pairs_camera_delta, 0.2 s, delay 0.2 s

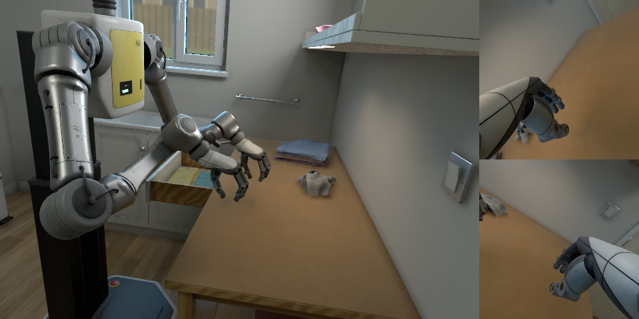R -28 100 952, 11 91 40, 98 -4 -17, 28, tips 15 29 134, 25 73 136, 6 73 135, -12 73 131. L 61 64 1243, 13 89 43, -89 -8 44, 32, tips 15 -27 134, 25 -75 136, 7 -75 136, -12 -75 131. Base. Camera 1363, 8 -94 -33

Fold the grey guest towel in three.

R: position x=+0 y=+0 z=+0 grip=-1 thumb thumb_x=-1 thumb_y=-1 thumb_z=+0 index index_x=+0 index_y=-1 index_z=+0 middle middle_x=+0 middle_y=+0 middle_z=+0 ring ring_x=+0 ring_y=+0 ring_z=+0 | L: position x=+45 y=-8 z=+18 rotation rx=+4.4 ry=+15.6 rz=-3.5 grip=-1 thumb thumb_x=+0 thumb_y=+0 thumb_z=+0 index index_x=+0 index_y=+0 index_z=+0 middle middle_x=+0 middle_y=+0 middle_z=+0 | base forward=+0 left=+0 turn_left=+0.0
